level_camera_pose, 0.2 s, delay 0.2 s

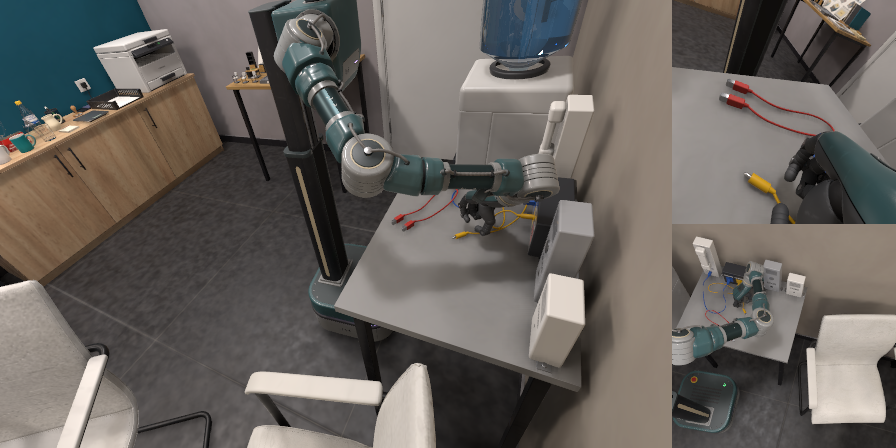R 242 592 619, -13 99 -4, -32 0 95, 13, tips 17 27 107, 17 67 108, 6 43 74, -10 40 66, -22 39 60. Base. Camera 624, -11 64 76, 99 17 0
R561648405487599496468500595013t500500500i500500500m500500500r500500500l500500500 B500500500

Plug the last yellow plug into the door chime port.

R555655406487599496471500596013i500501500
